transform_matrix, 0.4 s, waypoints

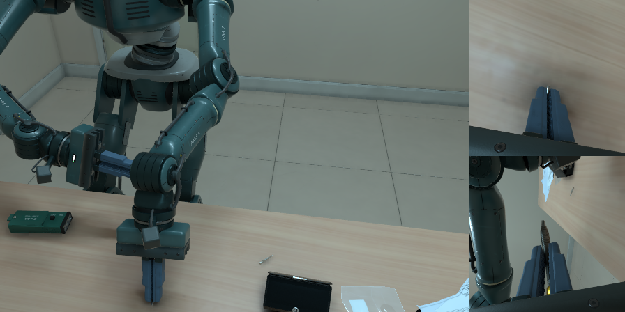R 524 171 127, 5 98 -19, 28 -19 -94, 7. L 711 261 18, 41 3 -91, 6 -100 0, 3. Camera 1139 472 631, -80 -14 -58, -17 99 0
right matrix: 0.959 0.281 0.049 0.524 0.005 -0.192 0.981 0.171 0.285 -0.940 -0.185 0.127; gripper: 0.007
left matrix: 0.908 0.056 0.414 0.711 0.050 -0.998 0.026 0.261 0.415 -0.003 -0.910 0.018; gripper: 0.003

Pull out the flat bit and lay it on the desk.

right matrix: 0.959 0.281 0.049 0.524 0.005 -0.192 0.981 0.171 0.285 -0.941 -0.185 0.127; gripper: 0.001
left matrix: 0.908 0.056 0.414 0.711 0.050 -0.998 0.025 0.260 0.415 -0.002 -0.910 0.009; gripper: 0.000
